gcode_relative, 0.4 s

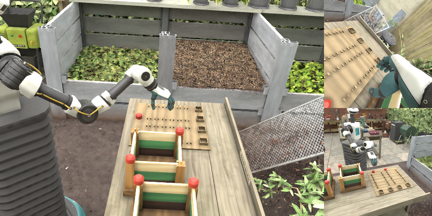R 611 -379 231, 0 0 -100, 92 -40 0, 63, tips 15 8 124, 21 86 125, 4 86 125, -13 86 122, -27 88 109. Base. Camera -241 -1375 1045, 55 64 -53, 78 -63 5

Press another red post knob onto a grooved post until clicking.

G91 G1 X13.1 Y80.6 Z-49.3 A0.3 B-0.2 C8.0 S62.4
